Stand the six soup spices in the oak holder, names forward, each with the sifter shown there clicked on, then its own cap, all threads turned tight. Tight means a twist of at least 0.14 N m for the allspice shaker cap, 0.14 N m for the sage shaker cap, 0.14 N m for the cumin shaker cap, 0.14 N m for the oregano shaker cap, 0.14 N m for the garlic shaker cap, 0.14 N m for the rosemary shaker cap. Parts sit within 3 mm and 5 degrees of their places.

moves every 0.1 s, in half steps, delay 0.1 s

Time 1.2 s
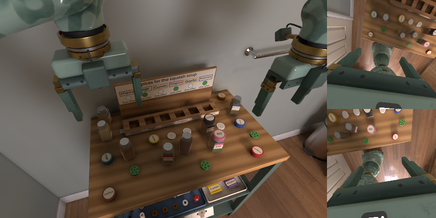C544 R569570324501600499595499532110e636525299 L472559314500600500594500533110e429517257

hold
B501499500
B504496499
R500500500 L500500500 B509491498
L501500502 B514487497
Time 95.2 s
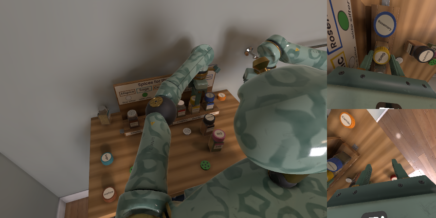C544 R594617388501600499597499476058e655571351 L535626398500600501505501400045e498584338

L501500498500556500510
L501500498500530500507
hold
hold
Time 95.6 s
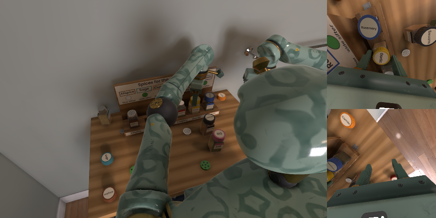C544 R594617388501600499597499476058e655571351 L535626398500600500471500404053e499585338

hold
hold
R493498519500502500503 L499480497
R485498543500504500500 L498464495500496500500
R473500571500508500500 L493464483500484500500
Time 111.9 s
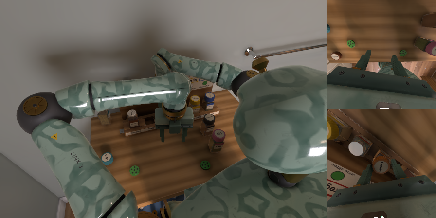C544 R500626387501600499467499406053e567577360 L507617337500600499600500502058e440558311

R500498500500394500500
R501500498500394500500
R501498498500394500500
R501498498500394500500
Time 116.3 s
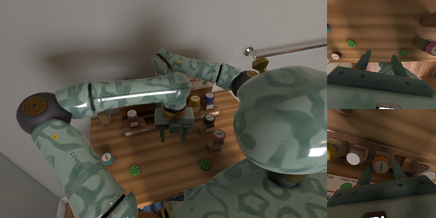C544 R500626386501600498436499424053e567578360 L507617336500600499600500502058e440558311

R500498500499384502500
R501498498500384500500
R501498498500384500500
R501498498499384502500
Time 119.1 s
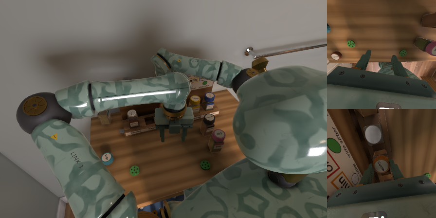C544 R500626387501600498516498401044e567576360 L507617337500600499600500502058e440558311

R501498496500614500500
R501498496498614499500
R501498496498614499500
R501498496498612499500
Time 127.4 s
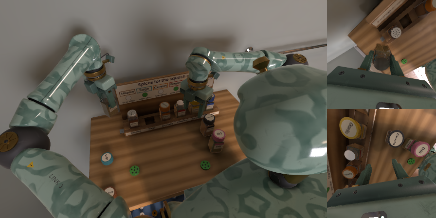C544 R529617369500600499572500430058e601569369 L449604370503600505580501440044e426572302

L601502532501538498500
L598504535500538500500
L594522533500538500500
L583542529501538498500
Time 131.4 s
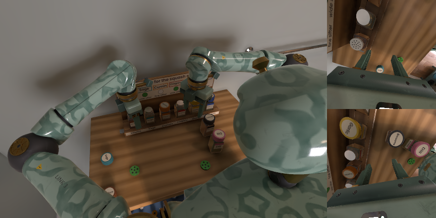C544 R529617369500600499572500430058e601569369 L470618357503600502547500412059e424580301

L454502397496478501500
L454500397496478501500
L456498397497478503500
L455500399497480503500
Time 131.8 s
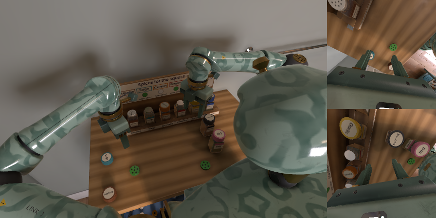C544 R529617369500600499572500430058e601569369 L461619336502600502560500420059e415580281

L457502404497480503500
L466500422497484503500
L477500445497488503500
L489500471497494501500
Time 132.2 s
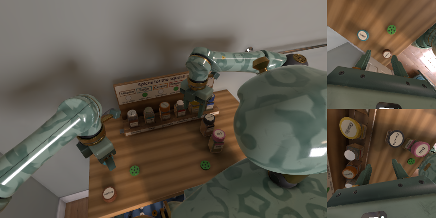C544 R529617369500600499572500430058e601569369 L453619317500600501571501429059e412582260

hold
L499500497
hold
R501498498 L501498498
R501490498e501490496 L501490498e500496500
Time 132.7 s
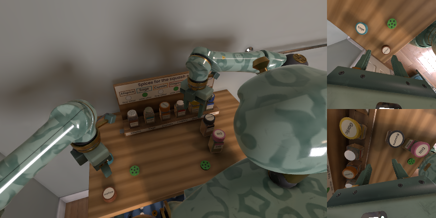C544 R529617369500600499572500430058e601569369 L451619313500600500572500431059e412583256

R501478498e501470490 L501478498502500501500e501488498
R501464496502500501500e502450484 L501466496e503474497
R501454496e503442480 L501456496e503466499
R503452499e501444479 L501454498e504464501
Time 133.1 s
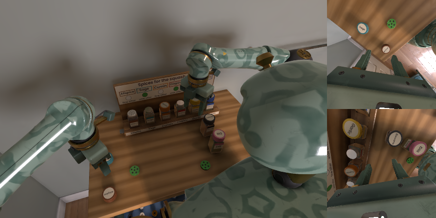C544 R529613369500600500572500430058e601563367 L451615313499600501572501431059e412580256

R500456500e500450483 L500458500e504466499
R500460500e500452483 L500460500e503464497
R501460498e500452483 L501458498e503460497
R501462498e499454485 L503460499e503462497
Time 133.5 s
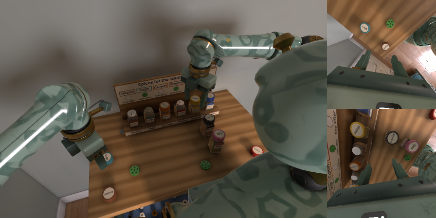C544 R529604369500600500572500430058e602552363 L451605313499600501572501431059e413572256

R501460498e499454485 L503460499e503462497
R500458500e499452485 L500458500e503458497
R502456501e500450483 L500456500e504454495
R500460500e499454485 L501460498e503460497
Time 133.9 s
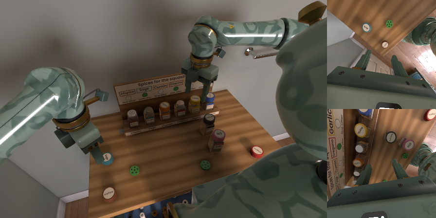C544 R529595369500600500572500430058e601542360 L451597313499600501572501431059e414564255

R500464500e498460487 L500464500e503466497
R500466500e500464489 L500466500e503468499
R500466500e500462489 L502466501e503466497
R500460500e498454487 L502460501e503458497
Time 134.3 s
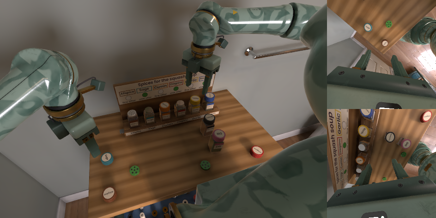C544 R529588369500600500572500430058e601533357 L451589313499600500572501431059e415556255

R501458498e496450486 L500456500e503454497
R502462501e496452486 L500462500e506458496
R501474503e497462490 L500474500e503464497
Re498478495
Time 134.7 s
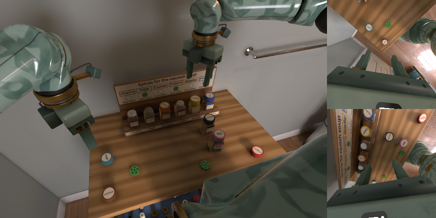C544 R529579369500600500572500430058e600524354 L451581313499600500572501431059e415547254

R500496500 L500496500
hold
R500496500500500500500 L500496500500500500500
hold
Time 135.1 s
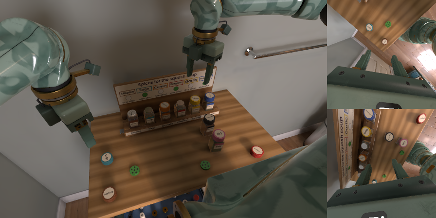C544 R529578369500600500572500430058e600521353 L451580313499600500572501431059e416545254

R501498498500500500494
R501512498 L502510494500492500500
R501534498 L503528486500482500500
R501564496 L502544477500472500500
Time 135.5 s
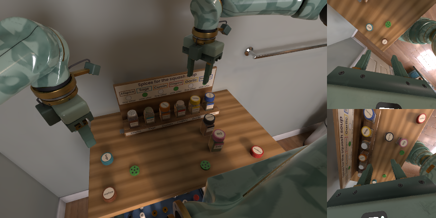C544 R529579369500600500572500430052e600521353 L451580313499600500574501432059e416545253

R503588492 L503550473500466500500
R505600485 L504554472500464500500
R506602477 L504556472500464500500
R509598463500500500500 L504556476500462500500
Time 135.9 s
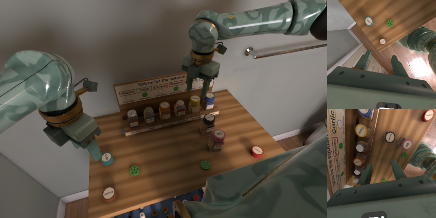C544 R529596368500600500572500430052e600530356 L452591308499600500587501451059e415548247

R512592447 L502558484500462500500
R516570429 L501560490501464498500
R522548412 L501562492501464498500
R524530402 L502560494500464500500
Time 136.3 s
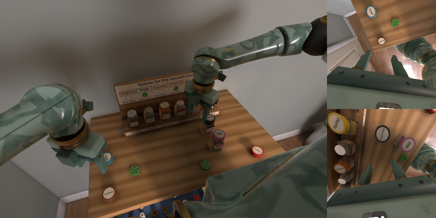C544 R531615357500600500572500430052e602541358 L452603304499600500597501476059e415550243

R526524397498500499500 L501560496500464500500
R523536406 L501562498502464501500
R520558418 L501562498502462501500
R515580440 L501562498500462500500
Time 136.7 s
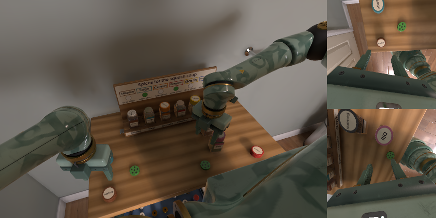C544 R537621337500600500572500430052e603544359 L452616303499600500600501502059e415553242

R510592461 L501560498500464500500
R505582479 L501560498500464500500
R503560492 L501560498500464500500
R501534498 L501556498500470500500
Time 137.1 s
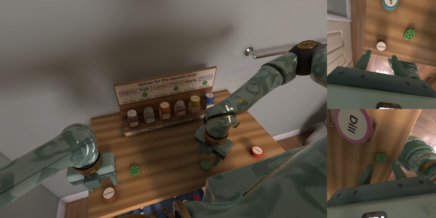C544 R539639328500600499572499430052e599556358 L452630303499600499596501529059e416557244

R500514500 L500548500502480501500
L500530500502488501500
hold
hold
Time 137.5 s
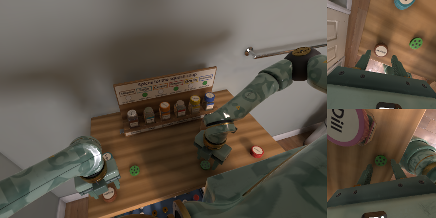C544 R539643328500600499572499430052e599559358 L452640303499600499590501544059e416560246

hold
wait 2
L502498501
hold
hold
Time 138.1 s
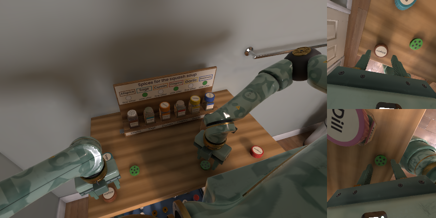C544 R539643328500600499572499430052e599559358 L452640303499600500589501545059e416560246

L500500500
hold
L500504500
L498516499500502500500
L496530499
L496532499
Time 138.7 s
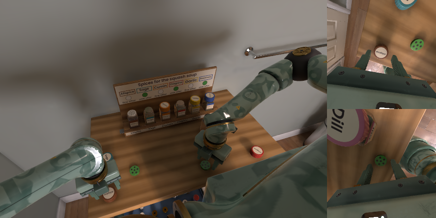C544 R539643328500600499572499430052e599559358 L452642303499600499590501544059e416561247

L498528499
L501518498
L500510500
L500504500
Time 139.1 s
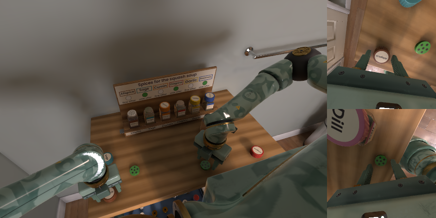C544 R539643328500600499572499430052e599559358 L451647303499600499590501544059e416563248

hold
hold
L503498499500500500481
hold
L500500500
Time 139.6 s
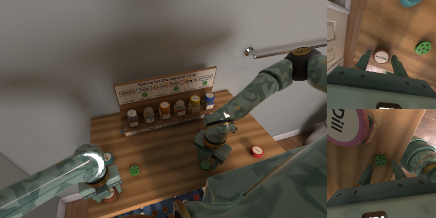C544 R539643328500600499572499430052e599559358 L452648303499600499590501544046e416563248

hold
L500492500500498500500
L500474500500494500500
L501448503500488500490
L502422511500476500500
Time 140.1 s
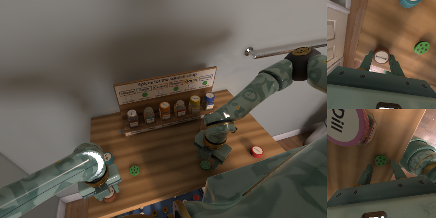C544 R539643328500600499572499430052e599559358 L451646303499600499589501546045e416562248

L505408523500466500500
L508408539500462500500e498476525
L510416555500462500500
L513430572500462500500
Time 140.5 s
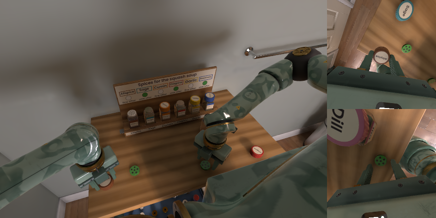C544 R539643328500600499572499430052e599559358 L452628308499600500577501564045e416557248

L515446584500460500500
L518462593500460500500
L518472598500462500500
L520484600502462501500
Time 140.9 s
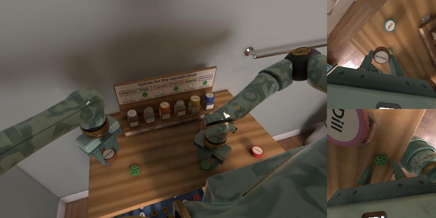C544 R539643328500600499572499430052e599559358 L455617325499600499556501583045e417556264

L520492600502462501500
L520498600502462501500
L519498602502462501500
L517500602502462501500
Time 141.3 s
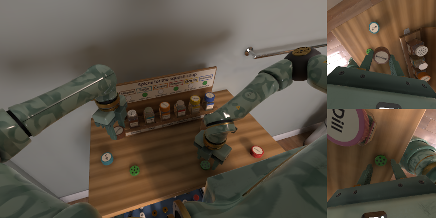C544 R539643328500600499572499430052e599559358 L459614346500600499531501595045e424555284

L517500602502462501500
L517500602504462501500
L518502593504464501500
L513508570502472501500
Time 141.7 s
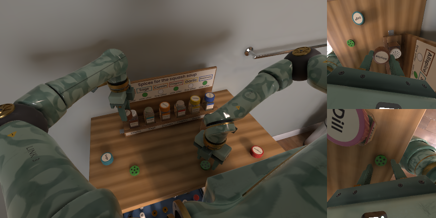C544 R539643328500600499572499430052e599559358 L462614367500600499504501600045e436554301

L508510543502482501500
L502508518
hold
hold
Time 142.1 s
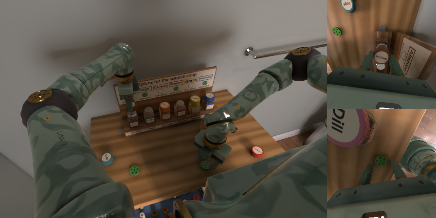C544 R539643328500600499572499430052e599559358 L465616378499600499489501599045e445555309

hold
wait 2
L498500499
hold
hold
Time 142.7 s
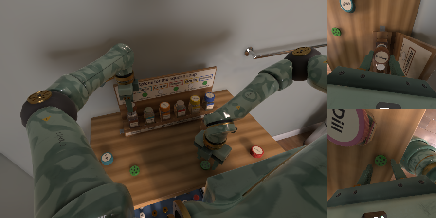C544 R539643328500600499572499430052e599559358 L464616378499600500490500599045e445555309

L501516498
L501532498
L499540497
L500534500502498501500
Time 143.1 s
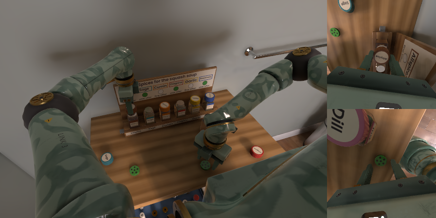C544 R539643328500600499572499430052e599559358 L464619377499600499490501599045e445557309

L501526498
L501516498502508501500
L501508498500546500500
L500504500500586500500
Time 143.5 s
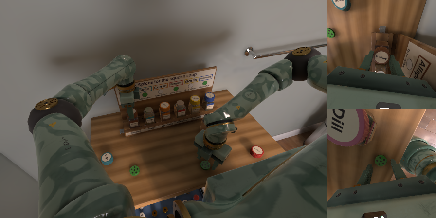C544 R539643328500600499572499430052e599559358 L464625377499600500491500600045e446560308

L500504500500606500500
L500504500500612500500
L500504500500612500500
L500504500500612500500
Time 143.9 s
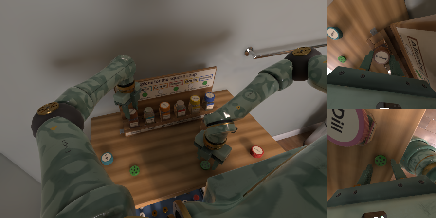C544 R539643328500600499572499430052e599559358 L464625377499600500556501583045e446563308

L501504498500614500500
L501504498500614500500
L501504498500612500500
L501504498500612500500
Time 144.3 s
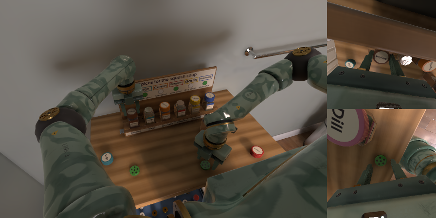C544 R539643328500600499572499430052e599559358 L464625377499600500598501518045e446566308

L501504498500614500500
L503504499500614500500
L503504499498614499500
L503504499498612499500
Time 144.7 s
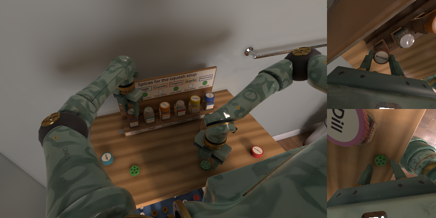C544 R539643328500600499572499430052e599559358 L464625377499600501581501441045e447569307

L503504499500612500500
L503504499500608500500
L503504499500582500500e502502501
L503504499500552500510
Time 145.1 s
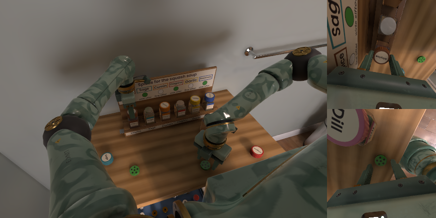C544 R539643328500600499572499430052e599559358 L464625378499600500516501401045e448571307

L501504498500526500509
L501502498
hold
L501498498500492500500
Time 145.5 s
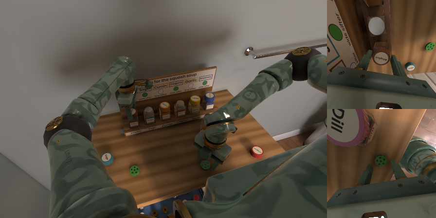C544 R539643328500600499572499430052e599559358 L464626377499600500491500400054e448571307

L501498498500454500500
L500498500500412500500
L500498500500388500500
L501498498501384498500
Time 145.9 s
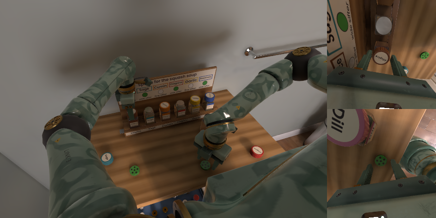C544 R539643328500600499572499430052e599559358 L464626377499600500523500403054e448570307

L501498498501384498500
L500498500500384500500
L500498500500384500500
L501498498500384500500
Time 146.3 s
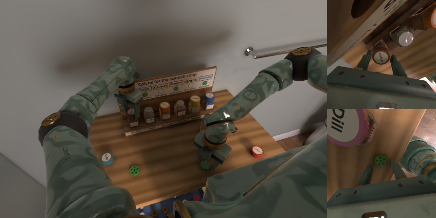C544 R539643328500600499572499430052e599559358 L464626377499600500588501452054e447568307

L501498498500384500500
L501498498500384500500
L500498500501384498500
L500498500501386498500
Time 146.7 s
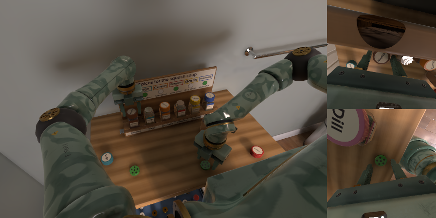C544 R539643328500600499572499430052e599559358 L464626377499600500595501533054e446565308

L501500498500386500500
L501498498500384500500
L501498498500384500500
L500498500500392500500
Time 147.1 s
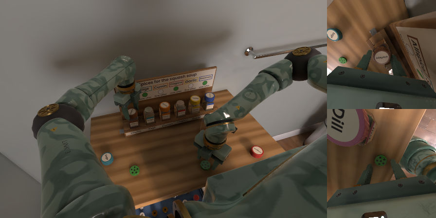C544 R539643328500600499572499430052e599559358 L464626377499600500540500592054e446563308

L500498500500430500500
hold
hold
hold
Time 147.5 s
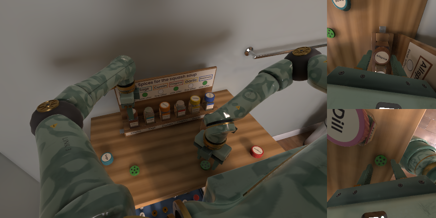C544 R539643328500600499572499430052e599559358 L464625377499600500489500599054e446561308

L501500498500500500486
hold
hold
L500498500500500500492
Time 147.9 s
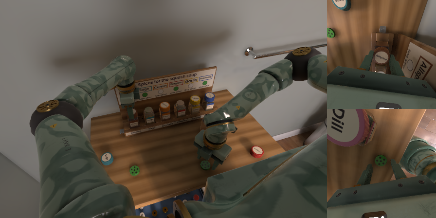C544 R539643328500600499572499430052e599559358 L464625377499600500489500599044e446561308

L500500500500526500500
L502500501503568499492
L503500499503602499500e497506497
L503500499503614499500
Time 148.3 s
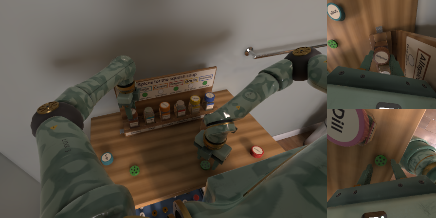C544 R539643328500600499572499430052e599559358 L464625377499600500520500598044e446562308

L502500501500614500500
L502500501500614500500
L502500501501614498500
L503500499501614498500
